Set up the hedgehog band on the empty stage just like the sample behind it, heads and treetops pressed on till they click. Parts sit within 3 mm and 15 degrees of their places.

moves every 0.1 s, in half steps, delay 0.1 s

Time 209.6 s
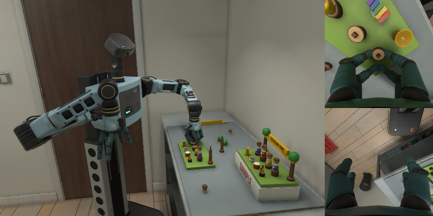C518 R453594436500600500541500591112t519434631i519566631m481566631r481434631e385574429 L539650554500600500422500562022t519518631i519480631m481491628r481507628e527583629

Lt500489496i500518494m500505498r500496498
hold
hold
hold
L500498503
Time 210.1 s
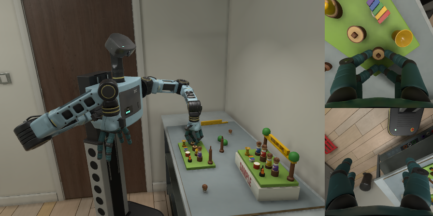C518 R453595436500600500541500591112t519434631i519566631m481566631r481434631e385574429 L539650554500600500422500562022t519518631i519480632m481493628r481506627e527583629

Li500517494m500502499
L500502503500496500500t500492497i500513495m500498500r500501500
L497504503500486500500
L497506503500482500500m500499500
L497506503500484500500i500513496
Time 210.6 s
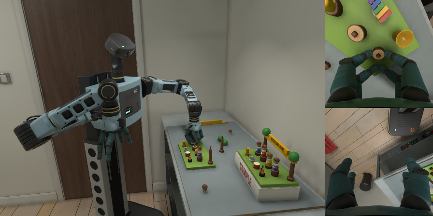C518 R453595436500600500541500591112t519434631i519566631m481566631r481434631e385574429 L539650555500600500419500559022t519518631i519480631m481491628r481507628e527583629

L497506503499488499500
L497504503499490499500
L497504503500490500500
L499504501500490500500
L499504501500490500500t500491498i500514496m500501500r500499500
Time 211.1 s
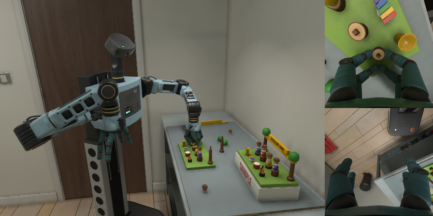C518 R453595436500600500541500591112t519434631i519566631m481566631r481434631e385574429 L539651555500600500414500551022t519518631i519480631m481491628r481507628e527584629

L499500501500502500500t500490497i500515495m500503499r500498499
hold
hold
hold
hold
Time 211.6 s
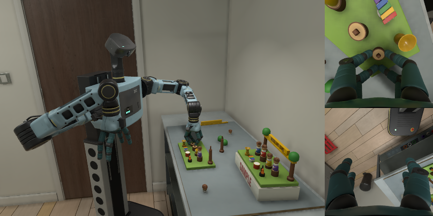C518 R453595436500600500541500591112t519434631i519566631m481566631r481434631e385574428 L539651555500600500414500551022t519518631i519480631m481492627r481506627e527584629

hold
L501502501500506500500
L501504501500514500500
L503504500500520500500t500489497i500516494r500497499
L503504500500520500500t500488496i500519493m500505498r500495498
L501504501500516500500t500486495i500521492m500507497r500493497
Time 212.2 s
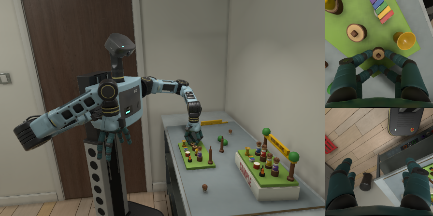C518 R453595436500600500541500591112t519434631i519566631m481566631r481434631e385574429 L539651555500600500419500558022t519518631i519480631m481492627r481506627e527584629

L500500503500498500500i500522491m500508496r500493496
hold
Lm500507497
L499500501
hold
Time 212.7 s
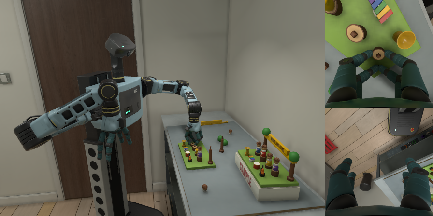C518 R453595436500600500541500591112t519434631i519566631m481566631r481434631e385574428 L539651555499600500419500559022t519518631i519480631m481493627r481505627e527584629

Lt500489497i500517495m500505498r500495498
Lt500496499i500506498m500502499r500498499
Lt500501500i500499500m500499500r500501500
Lt500503500i500497500m500497500r500503500
Lt500505500i500495500m500495500r500505500
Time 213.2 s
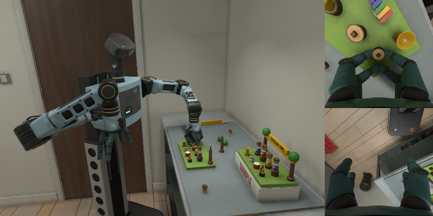C518 R453595436500600500541500591112t519434631i519566631m481566631r481434631e385574429 L539651555500600500419500559025t519519631i519479631m481492628r481506627e527584629

Lt500509499i500491499m500487502r500515502
Lt500509500i500491500m500486503r500516503
L499498501i500492500m500488503r500513503
Lt499500500i500498500m500492502r500508502
Lt500498500i500501500
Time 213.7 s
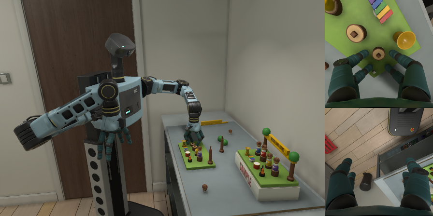C518 R453595436500600500541500591112t519434631i519566631m481566631r481434631e385574429 L539651555500600500419500559044t519529631i519469631m481477630r481523630e527584629

L499496501i500504500r500503501
L499488501
L500476503500498500500t500499500i500503500
L507462507500492500500
L516452515500484500500
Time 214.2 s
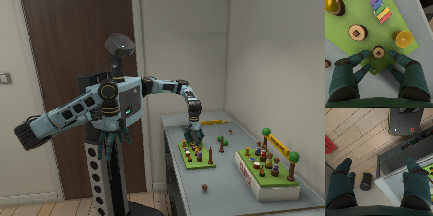C518 R453595436500600500541500591112t519434631i519566631m481566631r481434631e385574429 L539648555500600500418500557038t519527631i519473631m481474631r481526631e526583630

L538454533500464500500
L560462551500442500500
L581478569500420500500
L596490580500406500500
L603498585500400500500
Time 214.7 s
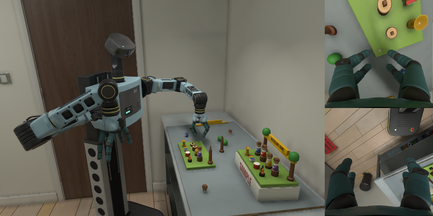C518 R453595436500600500541500591112t519434631i519566631m481566631r481434631e385574429 L551641564499600499403500523037t519527631i519473631m481474631r481526631e524580635

L606500585501396499500e491490514
L609502582501394499500
L609500579501394499500
L611500578501394499500
L609502574503396497500
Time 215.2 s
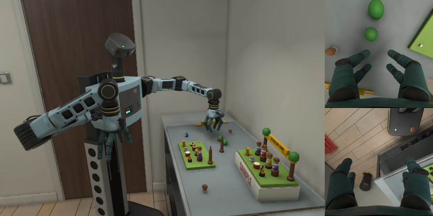C518 R453595436500600500541500591112t519434631i519566631m481566631r481434631e385574429 L577641583499600499419498441037t519527631i519473631m481474631r481526631e523579636

L608506569503398497500
L603512563503406497500
L585524550502422496500
L563538537502442496500
L537552523502466496500
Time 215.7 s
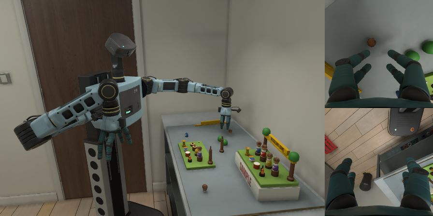C518 R453594436500600500541500591112t519434631i519566631m481566631r481434631e385574429 L598645595499600499472499404037t519527631i519473631m481474631r481526631e529581626

L518558511503484497500e510516472
L506552503
L500536500
L497520500500500497500
L497508500
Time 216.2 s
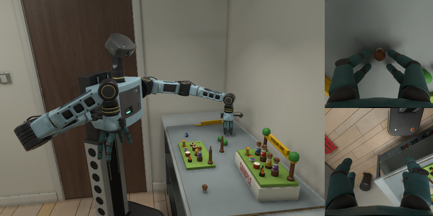C518 R453594436500600500541500591112t519434631i519566631m481566631r481434631e385574429 L600654597499600500479500402037t519527631i519473631m481474631r481526631e530584623

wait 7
L497498500
hold
hold
hold
L497498500t500488500i500512500m500512500r500488500
L494498500
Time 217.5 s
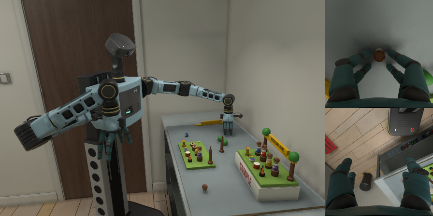C518 R453594436500600500541500591112t519434631i519566631m481566631r481434631e385574429 L600655596500600500479500402032t519524631i519476631m481476631r481524631e530584623

Lt500488500i500512500m500512500r500487500
Lt500497499i500505498m500505498r500495498
Lt500494497i500511496m500510496r500490496
Lt500488494i500519491m500516492r500484492
Lt500486494i500521490m500518491r500482491
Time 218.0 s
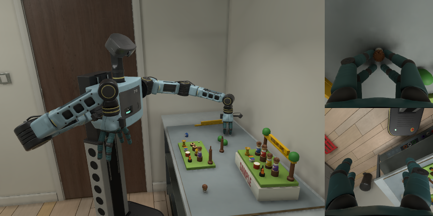C518 R453594436500600500541500591112t519434631i519566631m481566631r481434631e385574429 L600655596500600500479500402015t519515630i519484631m481491629r481510629e529584624

Lt500486494i500522490
Lm500512494r500488494
hold
Lt500487495
L497498500
L493492495500504500500
L488482489500512500500
L472470474500528500500
